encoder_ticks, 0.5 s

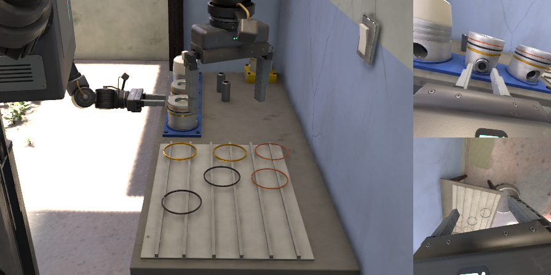R joints 149 52 -136 120 -78 30 -138, 416 -403 409, 0 0 -100, -97 -26 0, 110. L joints -15 52 -52 79 61 23 -118, 382 471 31, 98 -18 -1, -18 -98 1, 41. Torso joints 830. Base. Camera 257 -1056 700, 17 86 -47, 98 -18 2
3744,2639,496,3419,1165,2391,482,110,1872,2641,1453,2948,2746,2309,706,41,830,0,0,2048

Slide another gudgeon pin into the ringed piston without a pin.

3744,2639,496,3419,1165,2391,482,110,1872,2641,1453,2948,2746,2309,706,1,830,0,0,2048
